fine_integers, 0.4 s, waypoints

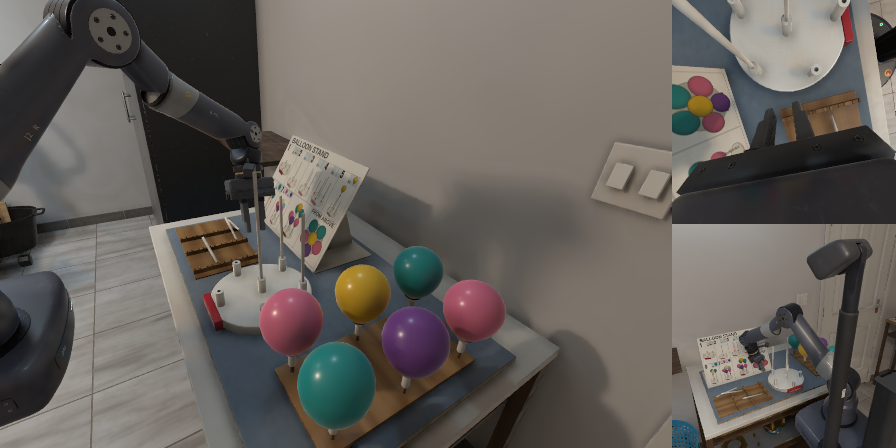R 553 158 964, -6 -35 -94, -100 -2 7, 26. Base. Camera 321 -549 1340, 50 74 -45, 84 -54 5
55331,15825,96411,20282,-19727,2927,2561,0,0,0

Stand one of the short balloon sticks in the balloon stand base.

51611,19442,95580,23102,-21946,-2839,2561,21,-1,7
